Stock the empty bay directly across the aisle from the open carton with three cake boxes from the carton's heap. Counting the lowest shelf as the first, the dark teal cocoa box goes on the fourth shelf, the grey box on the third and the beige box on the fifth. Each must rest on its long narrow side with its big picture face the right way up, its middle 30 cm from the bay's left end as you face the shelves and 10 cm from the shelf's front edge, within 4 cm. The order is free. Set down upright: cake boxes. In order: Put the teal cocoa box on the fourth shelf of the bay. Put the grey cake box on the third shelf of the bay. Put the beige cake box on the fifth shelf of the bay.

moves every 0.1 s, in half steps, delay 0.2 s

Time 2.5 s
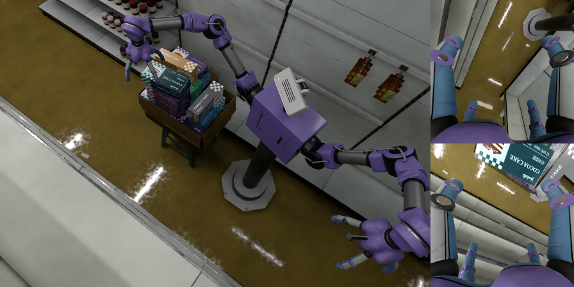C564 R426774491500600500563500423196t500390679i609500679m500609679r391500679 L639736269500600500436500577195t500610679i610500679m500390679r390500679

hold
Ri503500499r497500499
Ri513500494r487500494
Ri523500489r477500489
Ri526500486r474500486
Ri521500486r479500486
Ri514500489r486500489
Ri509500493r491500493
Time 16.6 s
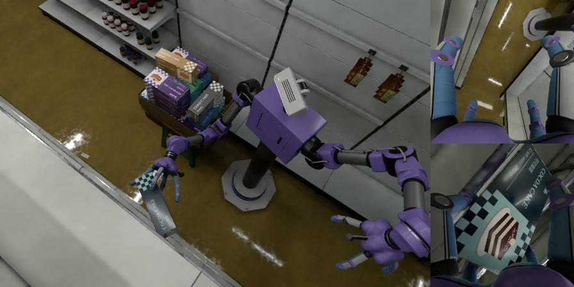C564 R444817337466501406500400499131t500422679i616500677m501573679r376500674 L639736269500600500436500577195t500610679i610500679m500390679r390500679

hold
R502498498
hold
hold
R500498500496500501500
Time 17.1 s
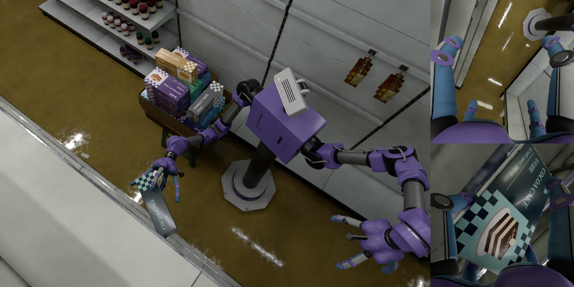C564 R444818337467501406500400499131t500422679i616500677m501573679r376500674 L639736269500600500436500577195t500610679i610500679m500390679r390500679

hold
R500498500498500500500
R498498489
R495496473498502500500
R493496454498504500500
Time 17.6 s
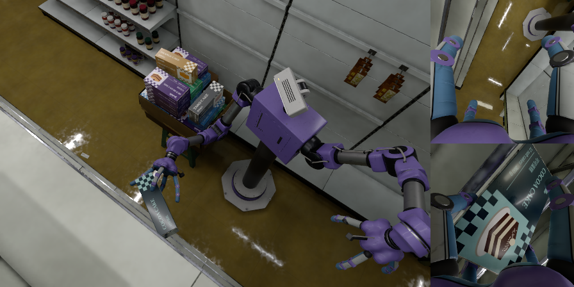C564 R444817337467500406500400500131t500422679i616500677m501573679r376500674 L639736269500600500436500577195t500610679i610500679m500390679r390500679

R491496443498506500500
R490498439496508499500
R488496435496508499500
R488498435498506500500
R490500439498504500500
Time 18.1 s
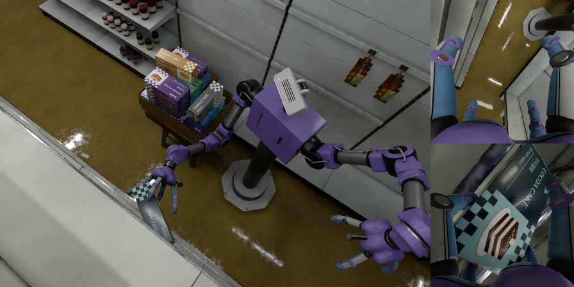C564 R441817323462499407500400501131t500422679i616500677m501573679r376500674 L639736269500600500436500577195t500610679i610500679m500390679r390500679

R490502447
R493502454
R495508462
R497514475
R496518487
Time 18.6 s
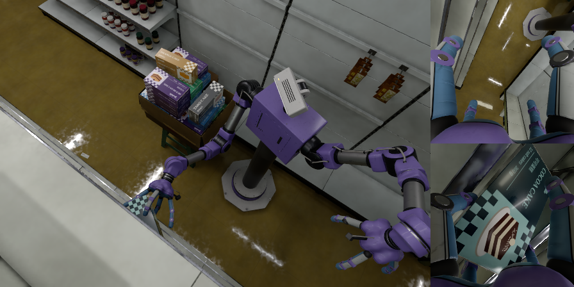C564 R439818308461499408500400501131t500422679i616500677m501573679r376500674 L639736269500600500436500577195t500610679i610500679m500390679r390500679

R499518496
R500514498500500500500t500515499m499478498r497500498
R502506500t500499500m500499500r499500500
Rt500498500m500502500
R500502500t500497500m501504500
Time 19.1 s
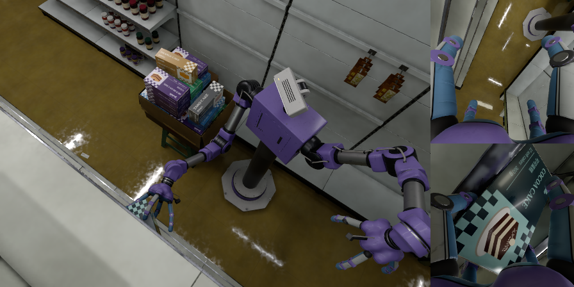C564 R438822305460499408500400500132t500422679i616500677m500573679r376500674 L639736269500600500436500577195t500610679i610500679m500390679r390500679

Rt500492501i509500496m500513500r493500496
Rt500488500i517500491m500515499r487500491
Rt500493500i521500487m500511500r484500489
Rt500500499i517500488m500503499r486500489
Rt500504499i513500489m500499500
